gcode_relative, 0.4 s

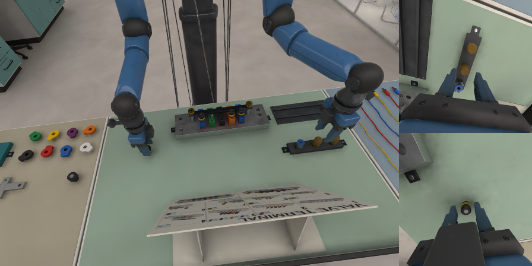R 455 -215 28, 0 0 -100, 100 0 0, 42. L 472 406 88, 0 0 -100, 98 19 0, 42. Base. Camera 870 23 659, -60 -5 -80, 1 100 -7

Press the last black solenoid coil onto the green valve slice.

T1 G91 G1 X0.6 Y-0.2 Z-3.9 A0.0 B0.0 C0.0 S12.8
